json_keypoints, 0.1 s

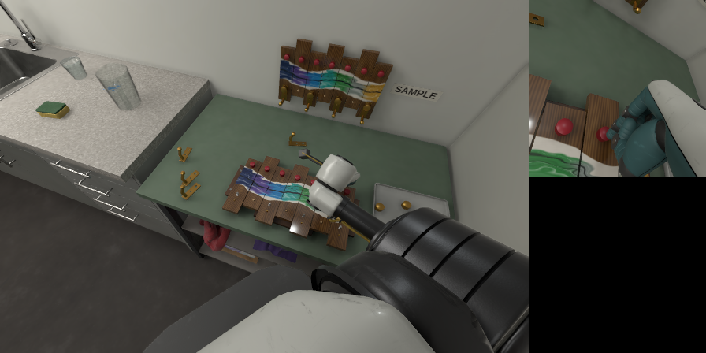R 294 -453 57, 2 -1 -100, 32 -95 2, 0, tips 21 44 80, 18 43 123, 6 44 74, -10 40 66, -22 39 60. Base. Head -31 54. Camera 51 -41 685, 50 -31 -81, -52 -85 0
{"arm": {"points": [291.9, -451.9, 176.6, 291.2, -443.7, 56.5, 297.6, -462.7, 56.8], "thumb": [21.0, 44.0, 80.4], "index": [18.0, 43.3, 122.9], "middle": [6.1, 43.5, 74.2], "ring": [-10.1, 40.0, 65.7], "little": [-22.4, 38.6, 59.6]}, "base": [0.0, 0.0, 0.000], "head": [-0.549, 0.941]}

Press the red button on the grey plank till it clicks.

{"arm": {"points": [293.0, -449.2, 176.3, 290.2, -439.9, 56.3, 296.6, -458.8, 56.4], "thumb": [21.4, 44.1, 80.6], "index": [16.2, 50.4, 125.2], "middle": [5.9, 43.6, 74.2], "little": [-22.2, 38.3, 60.1]}, "base": [0.0, 0.2, 0.000]}
